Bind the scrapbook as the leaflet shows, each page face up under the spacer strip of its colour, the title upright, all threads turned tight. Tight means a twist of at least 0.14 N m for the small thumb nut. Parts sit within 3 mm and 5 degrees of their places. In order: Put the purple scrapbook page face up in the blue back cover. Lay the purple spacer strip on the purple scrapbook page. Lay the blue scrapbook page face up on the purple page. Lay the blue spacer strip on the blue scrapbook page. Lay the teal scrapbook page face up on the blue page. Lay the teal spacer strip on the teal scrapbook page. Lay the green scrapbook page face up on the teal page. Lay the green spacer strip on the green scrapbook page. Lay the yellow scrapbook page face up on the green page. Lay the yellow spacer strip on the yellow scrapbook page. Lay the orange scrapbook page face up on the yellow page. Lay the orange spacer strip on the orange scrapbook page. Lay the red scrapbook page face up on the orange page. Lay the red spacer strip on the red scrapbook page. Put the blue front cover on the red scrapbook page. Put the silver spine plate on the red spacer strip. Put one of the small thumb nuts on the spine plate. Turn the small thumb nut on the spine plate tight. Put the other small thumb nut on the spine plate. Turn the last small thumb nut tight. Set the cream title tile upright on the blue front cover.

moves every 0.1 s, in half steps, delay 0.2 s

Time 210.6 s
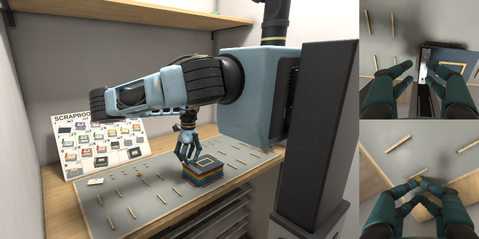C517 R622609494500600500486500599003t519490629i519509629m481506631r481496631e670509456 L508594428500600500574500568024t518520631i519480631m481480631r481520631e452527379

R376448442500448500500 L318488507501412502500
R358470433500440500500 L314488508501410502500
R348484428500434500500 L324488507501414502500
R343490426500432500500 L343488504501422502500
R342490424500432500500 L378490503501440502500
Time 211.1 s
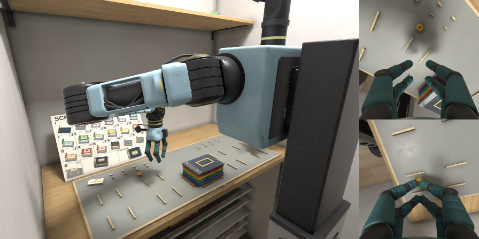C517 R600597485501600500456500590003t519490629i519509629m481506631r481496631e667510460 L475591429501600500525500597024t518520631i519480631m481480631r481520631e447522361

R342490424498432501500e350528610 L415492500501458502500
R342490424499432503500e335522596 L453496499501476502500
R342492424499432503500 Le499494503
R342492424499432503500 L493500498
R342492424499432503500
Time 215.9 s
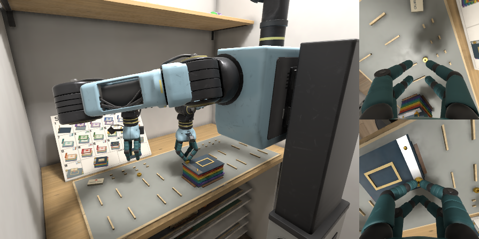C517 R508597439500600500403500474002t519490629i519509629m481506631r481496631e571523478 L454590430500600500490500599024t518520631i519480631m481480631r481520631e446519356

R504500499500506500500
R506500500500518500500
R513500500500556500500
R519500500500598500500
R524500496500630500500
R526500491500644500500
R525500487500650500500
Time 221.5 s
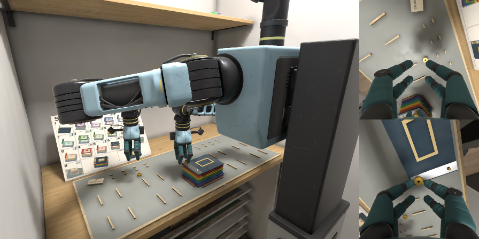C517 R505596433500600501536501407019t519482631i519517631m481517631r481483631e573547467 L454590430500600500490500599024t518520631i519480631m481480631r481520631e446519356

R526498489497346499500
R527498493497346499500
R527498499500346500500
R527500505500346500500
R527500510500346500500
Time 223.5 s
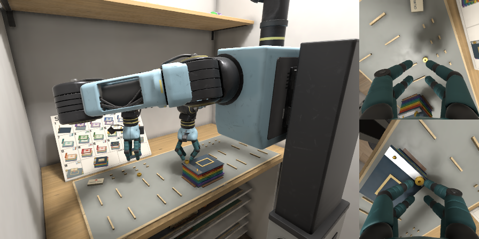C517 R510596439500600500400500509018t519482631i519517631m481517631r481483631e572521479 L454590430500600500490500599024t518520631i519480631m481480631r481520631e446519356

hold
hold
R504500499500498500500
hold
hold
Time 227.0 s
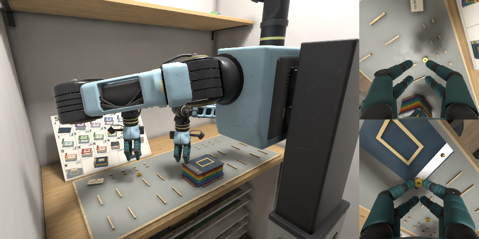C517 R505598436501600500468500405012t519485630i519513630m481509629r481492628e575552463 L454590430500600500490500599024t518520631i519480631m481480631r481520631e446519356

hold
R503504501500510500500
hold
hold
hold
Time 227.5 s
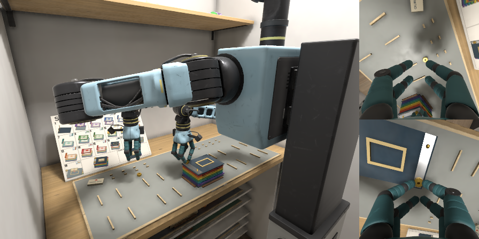C517 R506598437501600500436500423012t519485630i519513630m481509629r481492628e577554462 L454590430500600500490500599024t518520631i519480631m481480631r481520631e446519356

R501498497501486502500i500496499
R501490496501464502500t500501500i500499500
R496488489501424502500t500499500i500501500m500501500r500499500
R496490482500386500500
R496492478500360500500i500502500m500503500r500496500
R502496476500348500500i500502501m500505502r500494502
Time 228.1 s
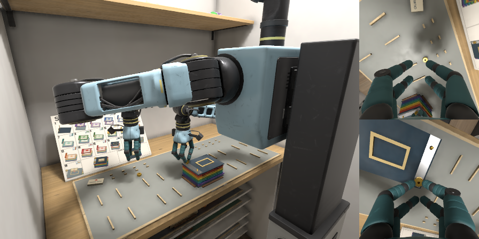C517 R505597436500600500450500413011t519486630i519513630m481509629r481492628e576552463 L454590431500600500490500599024t518520631i519480631m481480631r481520631e446519356

R508498476500344500500t500499501i500502501m500505502r500493502
R514498478500344500500i500502501m500505502
R516498480500344500500r500496501
R521498482500342500500
R525500487500342500500i500501500
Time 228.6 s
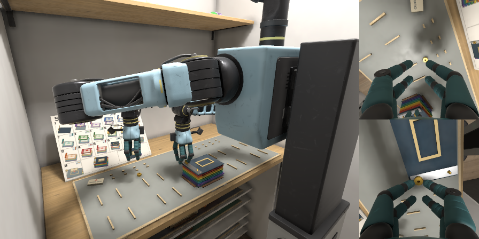C517 R505597432500600500548500412016t519484631i519516631m481515630r481486630e573545468 L454590430500600500490500599024t518520631i519480631m481480631r481520631e446519356

R527500493499342498500e504472522
R529500498499342498500
R529498503499342498500
R526498508499342498500
R524498513499344498500
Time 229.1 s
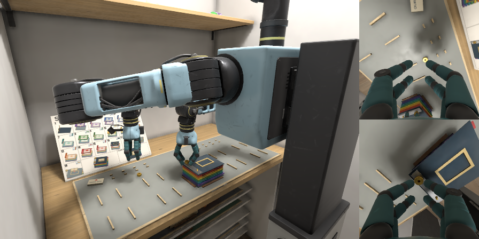C517 R510597429500600501600500502017t519483631i519517631m481516631r481483631e573538472 L454590430500600500490500599024t518520631i519480631m481480631r481520631e446519356

R521500518500344500500
R516500522498342501500
R510498524497342499500
R507498525499342498500
R500498523500342500500
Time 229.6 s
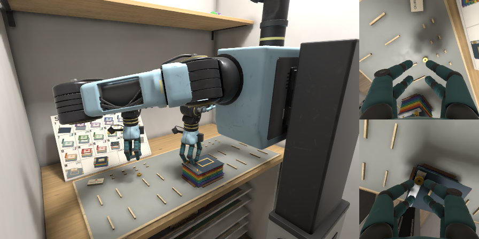C517 R514596432500600500544500590017t519483631i519517631m481516631r481483631e575531477 L454590430500600500490500599024t518520631i519480631m481480631r481520631e446519356

R495500523500342500500
R491500522500342500500
R485498518500342500500
R482498515500342500500
R480498509500346500500
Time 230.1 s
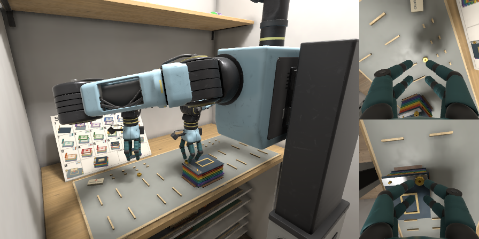C517 R513597437500600500440500580017t519483631i519517631m481516631r481483631e574524480 L454590430500600500490500599024t518520631i519480631m481480631r481520631e446519356

R482502504500368500500
R485502501500396500500
R491502499500434500500
hold
R500500500
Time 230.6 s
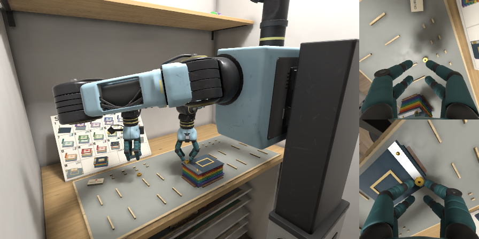C517 R509597439500600500400500495017t519483631i519517631m481516631r481483631e571520478 L454590430500600500490500599024t518520631i519480631m481480631r481520631e446519356

hold
hold
hold
R504506499500506500500t500502500i500497500m500498500r500503500
R506512500500518500500t500505498i500492497m500493498r500506498
R513512500500558500500t500502500i500498500m500498500r500502500
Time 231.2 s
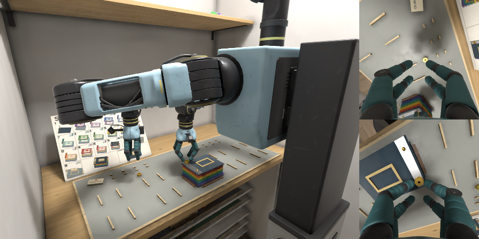C517 R508597439500600500402500480017t519483631i519517631m481516631r481483631e571520478 L454590430500600500490500599024t518520631i519480631m481480631r481520631e446519356

R521508499500600500500t500505499i500493498m500493498r500506498
R524506496500632500500t500505499i500493498e522526507
R525506493500646500500
R524506490502652499500
R523506486502654499500
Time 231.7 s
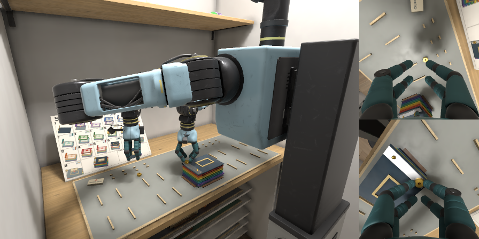C517 R510598438500600499403500524013t519486631i519515631m481510629r481490629e572522479 L454590430500600500490500599024t518520631i519480631m481480631r481520631e446519356

R519506481502656499500
R514506478500656500500
R508506476500656500500
R504506475500656500500
R498504475499654498500
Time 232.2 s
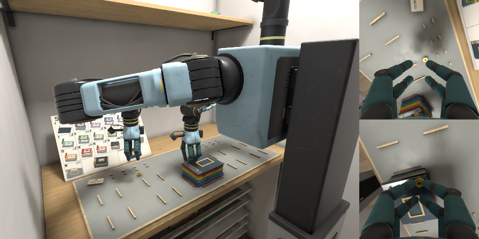C517 R514598435499600500473500596013t519486631i519515631m481508629r481491628e575528479 L454590430500600500490500599024t518520631i519480631m481480631r481520631e446519356

R494506477499654498500
R489504481499654498500
R484506484499656498500t500504499m500501500
R481506488500656500500r500499500e492544471
R480506492500656500500
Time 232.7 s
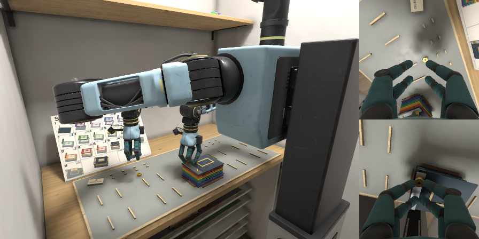C517 R512598431499600500571500570013t519486631i519515631m481508629r481491628e574534476 L454590431500600500490500599024t518520631i519480631m481480631r481520631e446519356

R480504498500656500500
R478504504500656500500 L502498499
R480504509500656500500t500505498m500499500r500501500
R483506512500654500500
R487506517500654500500
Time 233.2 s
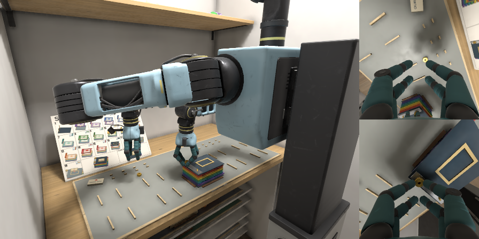C517 R508598430500600500596500471013t518486631i519515631m481509629r481491628e573542470 L454590430500600500490500599024t518520631i519480631m481480631r481520631e446519356

R490504520501654502500
R495504523501656502500e515540476
R500504523501656502500t500504499
R506504523501656502500
R510506522500648500500
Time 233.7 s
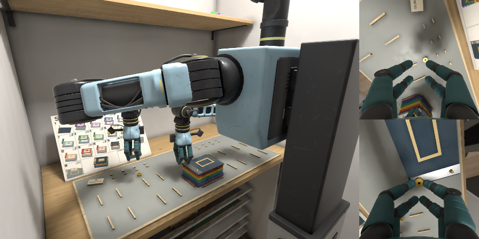C517 R505598433500600500522500402013t518486630i519515631m481508629r481492628e574548466 L454590430500600500490500599024t518520631i519480631m481480631r481520631e446519356

R510506516500608500500
R507504508501562502500
R506504504501528502500
hold
R503504501
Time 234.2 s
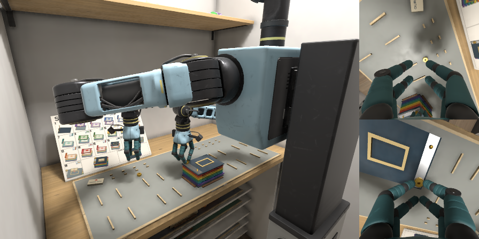C517 R506598437501600499440500420013t518485631i519515631m481508629r481492628e577554462 L454590430500600500490500599024t518520631i519480631m481480631r481520631e446519356

hold
hold
R501498497500484500500t500504499i499494498
R499490496500464500500t500502500i500498500
R496488489500424500500t500499500i500501500m500501500r500499500
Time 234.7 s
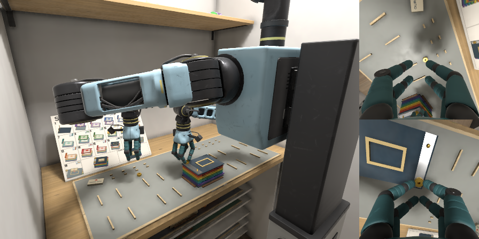C517 R506598437500600500436500423013t518485631i519515631m481508629r481492628e577555462 L454590430500600500490500599024t518520631i519480631m481480631r481520631e446519356

R496488482501386502500t500498500i500502500m500502500r500498500
R498492477501360502500
R502496476500350500500t500499500i500501500m500505501r500496501
R508498476500346500500m500506502r500495502
R513498476500344500500m500506502r500495502
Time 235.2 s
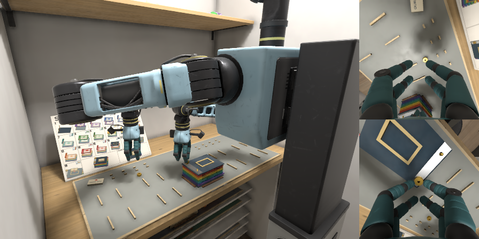C517 R505597435500600500485500401016t518484631i519516631m481509629r481490628e575550465 L454590430500600500490500599024t518520631i519480631m481480631r481520631e446519356

R518498479500342500500i500501500r500496501
R522498484500342500500m500503501r500497501e497470520
R525500487499344498500e501472521
R526500491499344498500e504470522
R527500497500344500500e504468524
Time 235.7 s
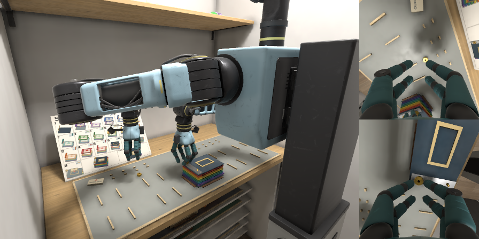C517 R507597431500600500580500441017t518484631i519517631m481516631r481484630e573543469 L454590430500600500490500599024t518520631i519480631m481480631r481520631e446519356

R527500503500342500500
R527500510500342500500
R524498515499342498500
R521498518499342498500
R515498520499342498500
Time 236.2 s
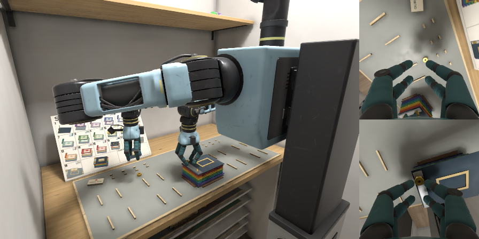C517 R511597430500600501590500544018t518484631i519517631m481517631r481484631e574537474 L454590430500600500490500599024t518520631i519480631m481480631r481520631e446519356

R512500523500344500500
R506498523500344500500
R500498525498344501500
R496498525499342498500
R491498522499342498500
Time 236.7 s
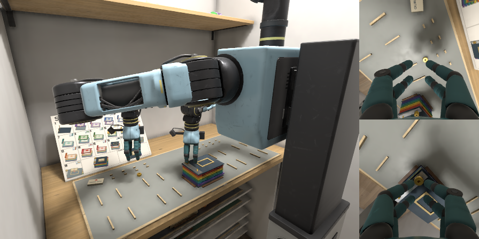C517 R514597434500600500502500600018t518484631i519517631m481517631r481484631e575529479 L454590430500600500490500599024t518520631i519480631m481480631r481520631e446519356

R485500518500342500500
R481498513500342500500
R480500509500346500500
R482500504500368500500
R485502501500396500500
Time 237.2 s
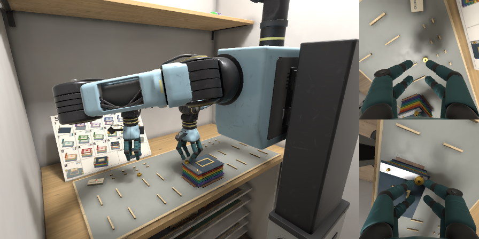C517 R512597438500600500412500548018t518484631i519517631m481517631r481484631e574523479 L454590430500600500490500599024t518520631i519480631m481480631r481520631e446519356

R492502501500434500500
hold
hold
hold
hold
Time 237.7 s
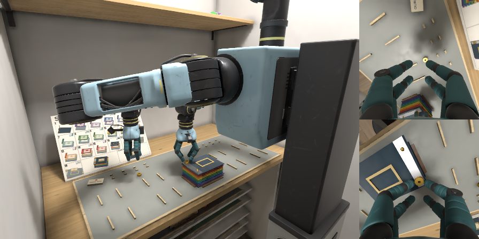C517 R509597439500600500402500483018t518484631i519517631m481517631r481484631e571521478 L454590430500600500490500599024t518520631i519480631m481480631r481520631e446519356

hold
R504506499500506500500t500502500i500497500m500498500r500502500
R506512498500518500500t500505499i500493498m500492498r500507498
R512512498500558500500t500502500i500497500m500498500r500502500
R520506497501600502500t500504499i500493498m500493498r500507498e517520507
R524504496501632502500m500495498r500505498e522526507
